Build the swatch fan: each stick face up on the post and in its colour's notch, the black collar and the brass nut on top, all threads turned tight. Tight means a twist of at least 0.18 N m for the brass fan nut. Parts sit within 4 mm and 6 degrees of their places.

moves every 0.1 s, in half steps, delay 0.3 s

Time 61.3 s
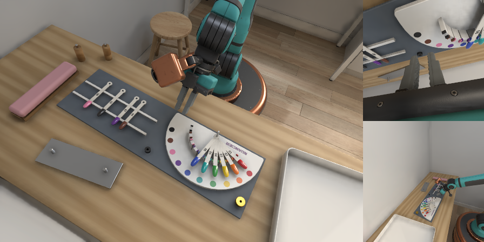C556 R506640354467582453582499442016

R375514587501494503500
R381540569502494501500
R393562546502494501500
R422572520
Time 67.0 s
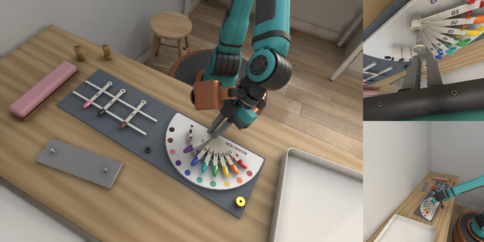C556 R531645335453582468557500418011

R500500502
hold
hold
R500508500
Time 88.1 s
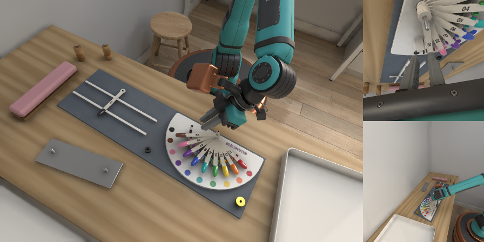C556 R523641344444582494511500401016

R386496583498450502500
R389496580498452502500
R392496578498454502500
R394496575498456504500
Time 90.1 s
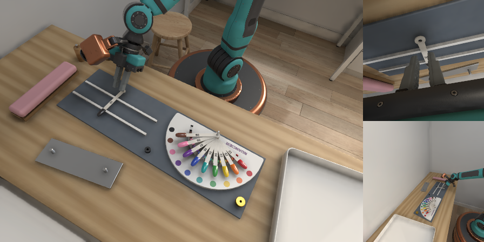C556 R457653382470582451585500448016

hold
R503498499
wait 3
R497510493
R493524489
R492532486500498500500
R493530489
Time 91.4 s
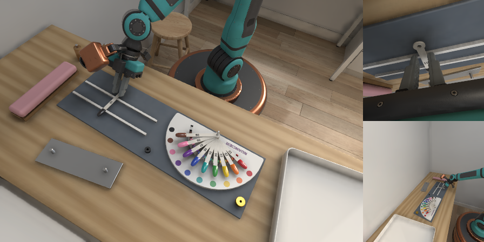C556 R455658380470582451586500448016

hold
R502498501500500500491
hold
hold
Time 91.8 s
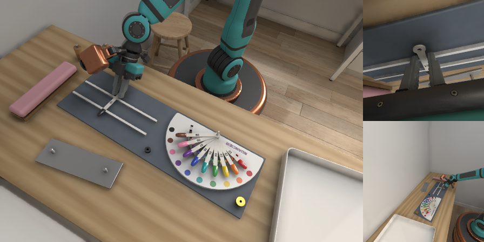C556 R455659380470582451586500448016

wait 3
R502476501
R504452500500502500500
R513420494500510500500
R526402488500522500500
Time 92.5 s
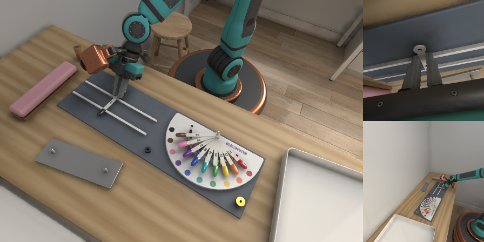C556 R455659380470582451586500448011

R545404476499532502500
R560418468499540502500
R575444460499544502500
R582464456500546500500
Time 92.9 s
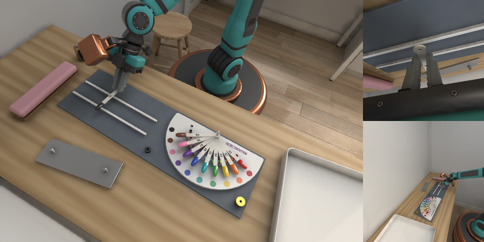C556 R457650379469582452583500445011

R588480454500546500500
R590488453500548500500
R594494453498548500500
R594494452498550502500
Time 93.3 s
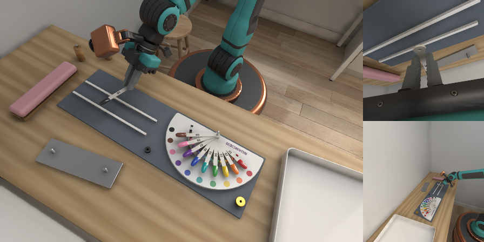C556 R467640373459582461569500428011

R596496452498550500500
R598496452500550500500
R601498451500550500500
R602498450500552500500
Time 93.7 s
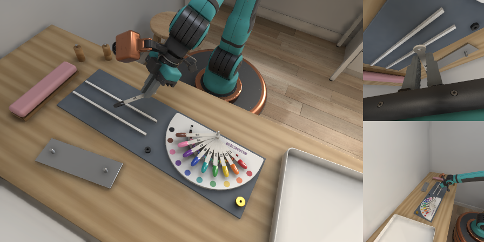C556 R483639365449582474546500411011

R603500451500552500500
R604500453500552498500
R605500453499550498500
R606500452499550498500
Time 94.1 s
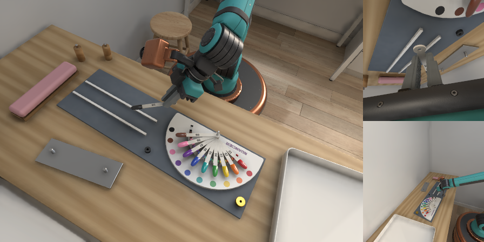C556 R496638358444581487523500403011

R609502449501546497500
R611506448501540497500
R596514453501528497500
R573524465
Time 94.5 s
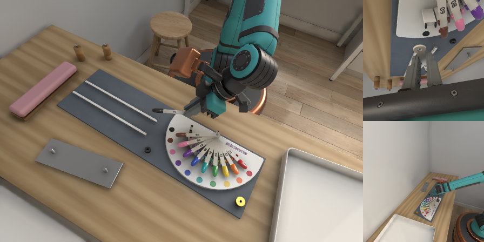C556 R512638350442581501496499400011

R544526478
hold
hold
hold
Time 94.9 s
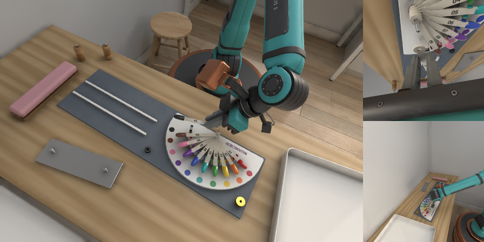C556 R529641342443581512478499402011

hold
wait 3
R498498501
hold
R498498501500502500500
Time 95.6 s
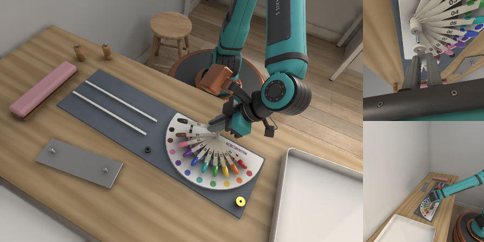C556 R530643341444582512478500402011

hold
R500498503
R500498503500500500500
hold
R500500503
R500506503
R500514503
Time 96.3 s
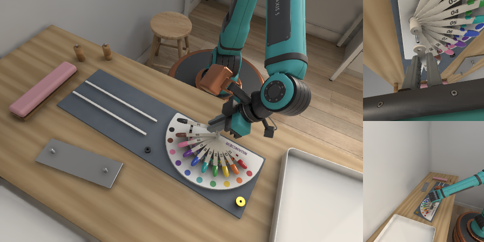C556 R530643341444582513477500403011

R501516502
R501514502
R501512502
R500510503
hold
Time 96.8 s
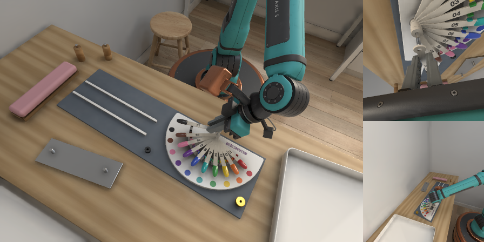C556 R530644341444582513477500403011

hold
hold
hold
R498508501
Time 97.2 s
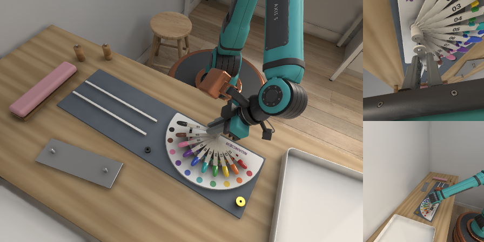C556 R530646341444582513477500403011

R500516503
R500520503
R500516503500500500510
R498510501500500500506
hold
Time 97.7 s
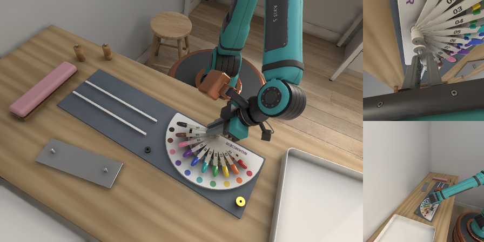C556 R530648341444582513477500403011

hold
hold
hold
R501474502500500500512
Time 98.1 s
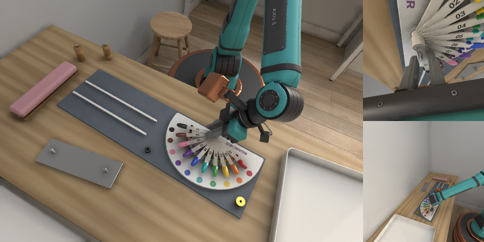C556 R530650341444582513477500403017

R496454501500496500500
R476440499500486500500
R453444497500472500500
R439460495500460500500
R436474495498452501500
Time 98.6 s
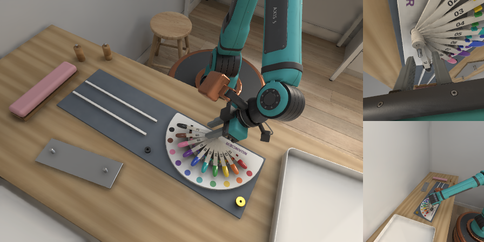C556 R530648341444582513477500403029

R439486494498448501500
R440492495497446504500
R439494493499446503500
R440496493499444503500
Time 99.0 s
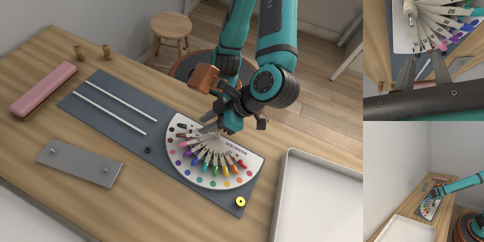C556 R522641340443582503495500400029

R441496493499444503500
R441498493499444502500
R443496495496446503500
R441498495498446502500
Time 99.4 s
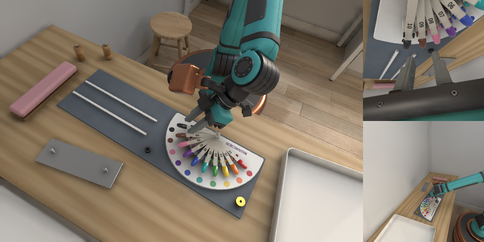C556 R513640339444582487523500403029

R442498494498446502500
R442498494498446502500
R443502492498446502500
R444508492498446502500
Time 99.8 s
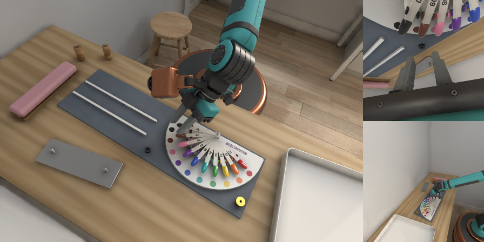C556 R505640338449581473548500412029

R447514490498446501500
R449522487497446501500
R455534483497448501500
R461548480497452501500
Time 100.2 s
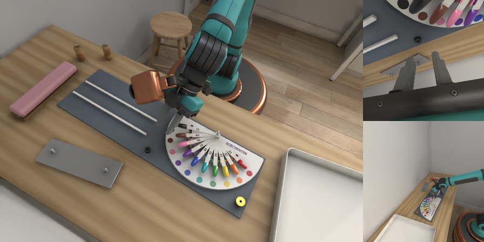C556 R495641336461581457574500432029

R471556479499464502500
R482554481
R490540487
hold
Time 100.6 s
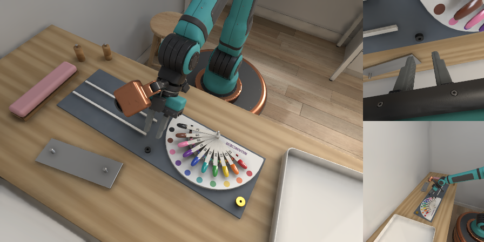C556 R488646334474581447590500456029

hold
hold
hold
hold
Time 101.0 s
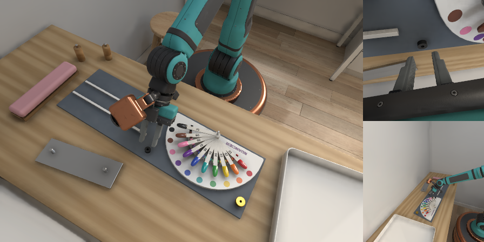C556 R485653331479581445593500464029

hold
hold
R504496501
hold
hold
R501498501
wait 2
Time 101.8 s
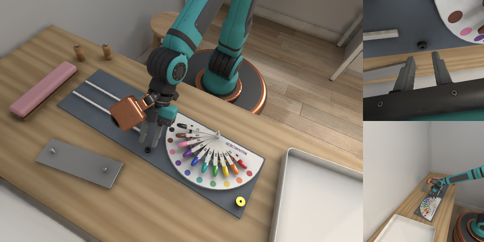C556 R485653331478581445593500464029

R498514493
R495528488
R493538483
R496536486
R498524493
R500512497
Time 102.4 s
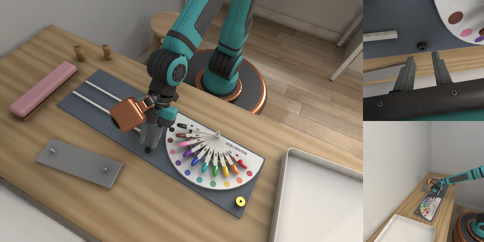C556 R485655330478581445593500464029

hold
hold
hold
R501498501500500500484
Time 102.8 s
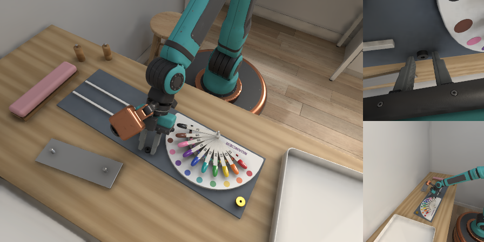C556 R484660328478581445593500464029

hold
hold
hold
hold
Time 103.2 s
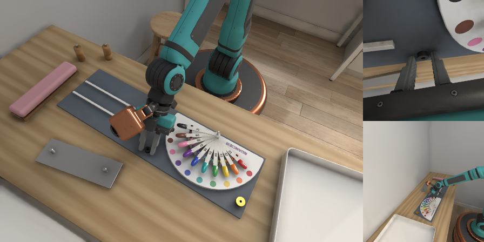C556 R484660328478581445593500464018

R501498501499500501494
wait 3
R501474501
R504448501
R516410503500496500500
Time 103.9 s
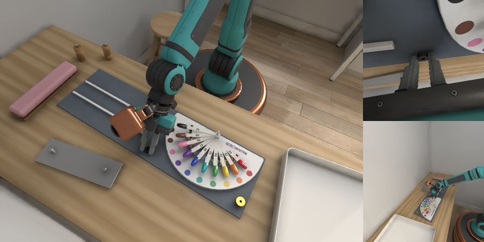C556 R484660328478581445593501464018

R536388508500490500500
R570392514500486500500
R604410519500482500500
R632444524500482500500
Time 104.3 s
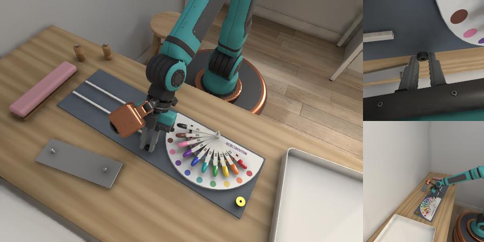C556 R485655328478580445593501464018

R649468526499482499500
R655488529499482499500
R657496530499482499500
R654502530502482499500
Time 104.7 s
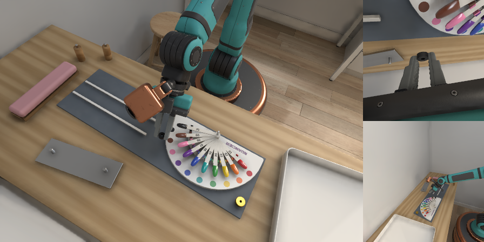C556 R498640331482580443596501472018

R645508530502484499500
R614518524
R581526516
R544524509
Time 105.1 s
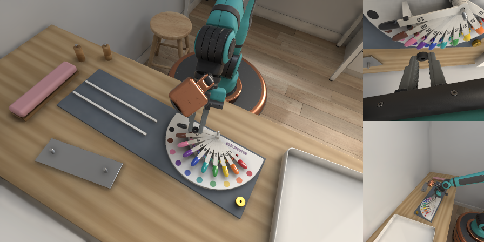C556 R518639334487580442598501480018

R521516505499498498500
hold
hold
hold
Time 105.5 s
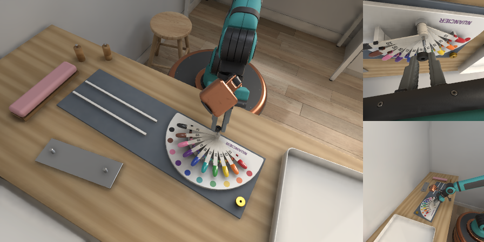C556 R536642338490581442599501485018

R501502502
R501508502
R501510502
R501512502
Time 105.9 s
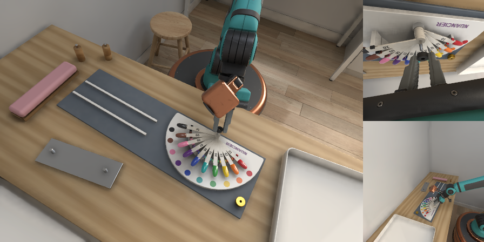C556 R537643338491580441599501486018

R500510503
R500510503
hold
hold
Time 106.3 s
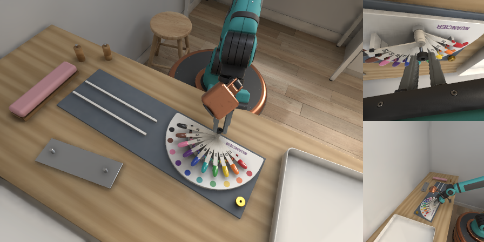C556 R538645338491580441599501486018

R500500500
hold
hold
hold
R501506502
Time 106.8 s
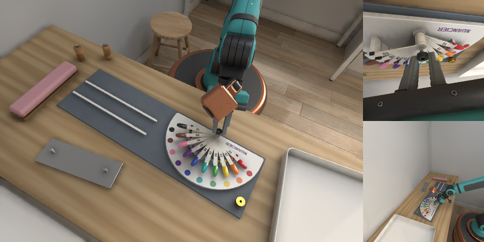C556 R537646338491580441599501486018

R501516502
R501520502
R500516503500500500510
R500510503500500500509
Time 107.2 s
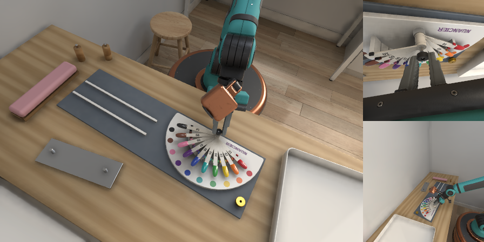C556 R537646338491580441599501486018

hold
hold
hold
hold
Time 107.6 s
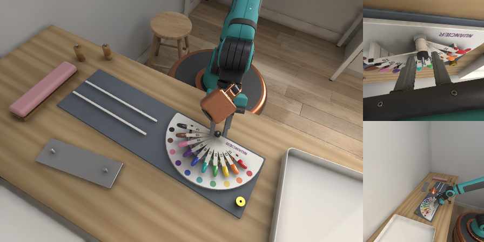C556 R537649338491580441599501486027

R502476496502498499510
R504458492503492500500
R507452478507474500500
R512460468510454500500
R512474456514436500500
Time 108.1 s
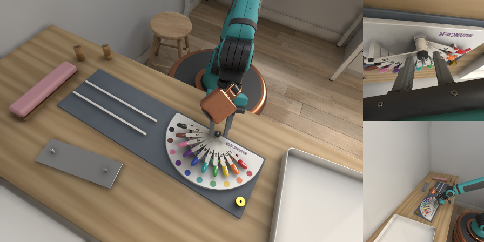C556 R537648337491580441599501486037

R517482447517416502500
R517486443521402504500
R520490438523390508500
R518492437522384511500
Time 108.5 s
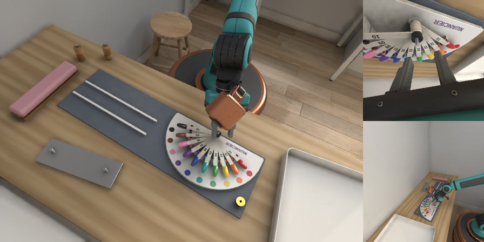C556 R539642332504584446600501510037

R519496437519382513500
R518496439519382517500
R519498436515384520500
R518498437512384522500
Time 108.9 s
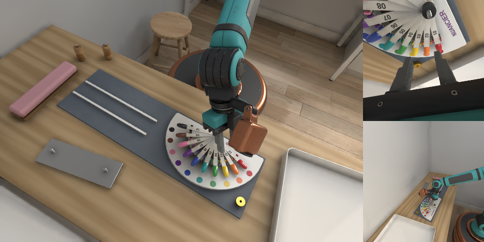C556 R541641324524590463583502556037

R519498438507384524500
R520498437504384524500
R520500436501384526500
R519502436496384526500
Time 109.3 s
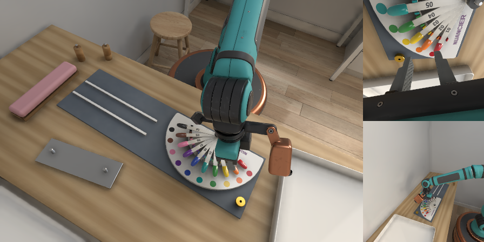C556 R544641313529595491526501597037

R519508437491384524500
R519514440487384522500
R517528444485388520500
R516540452484396516500
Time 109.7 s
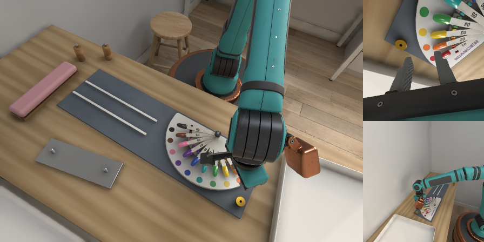C556 R547641303515599505463501593037

R511552462488422511500
R509554477492452506500
R502540489495478503500
hold
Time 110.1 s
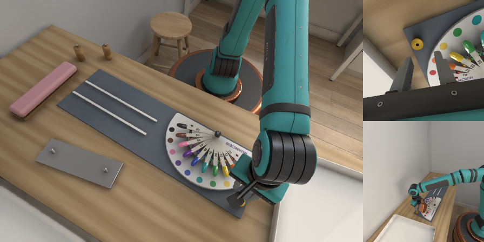C556 R550646294502600503417500556037

hold
hold
hold
hold
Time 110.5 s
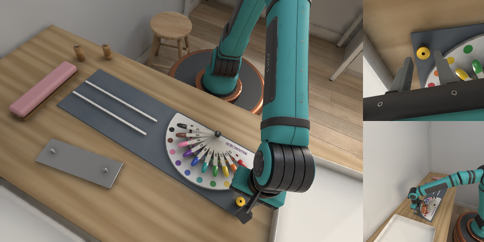C556 R551653292500600500410500543037

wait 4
R499514503
R501528502
R501538502
R501534502
R501522502
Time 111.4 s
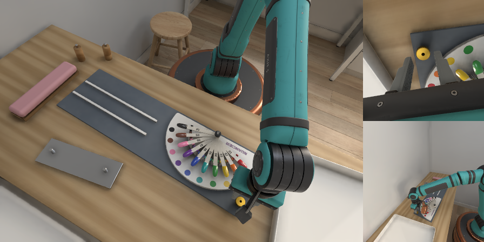C556 R550653292500600500410500543037

R499512503
hold
hold
hold
